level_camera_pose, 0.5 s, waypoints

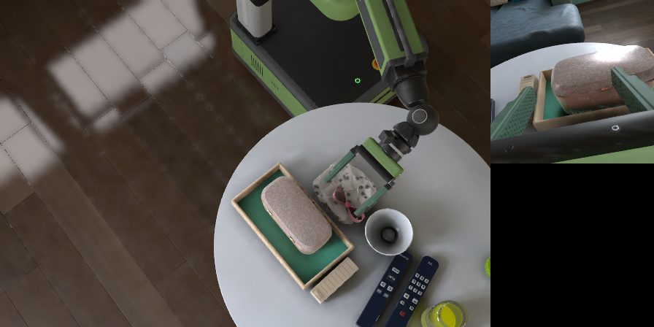R 172 1460 408, -71 39 -59, -64 0 77, 98. Camera 1616, -4 95 32, 100 5 0
R543865352429539441436500577098

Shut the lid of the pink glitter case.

R543865352429539441436500577110
